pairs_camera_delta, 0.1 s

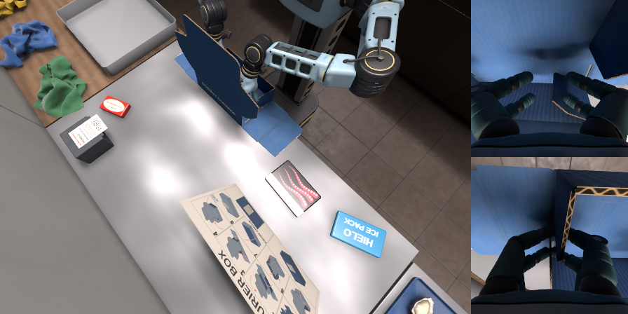R -94 -367 886, -11 43 89, 71 67 -24, 0, tips 19 4 124, 19 16 128, -19 8 122, -19 -6 120. L 10 -217 820, -26 44 86, 63 75 -19, 41, tips 19 28 113, 19 -29 113, -19 -29 113, -19 29 113. Base. Camera 1577, -2 -31 -95

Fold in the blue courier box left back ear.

R: position x=+0 y=+1 z=+3 rotation rx=+0.0 ry=-0.2 rz=+0.2 thumb thumb_x=+0 thumb_y=+15 thumb_z=-12 index index_x=+0 index_y=-17 index_z=-6 middle middle_x=-1 middle_y=-9 middle_z=-5 ring ring_x=+0 ring_y=+9 ring_z=-5 | L: position x=-21 y=+3 z=+3 rotation rx=-3.4 ry=-0.3 rz=-3.7 grip=+1 thumb thumb_x=+0 thumb_y=+1 thumb_z=+0 index index_x=+0 index_y=+0 index_z=+0 middle middle_x=+0 middle_y=+0 middle_z=+0 ring ring_x=+0 ring_y=+0 ring_z=+0 | base forward=+0 left=+0 turn_left=+0.0
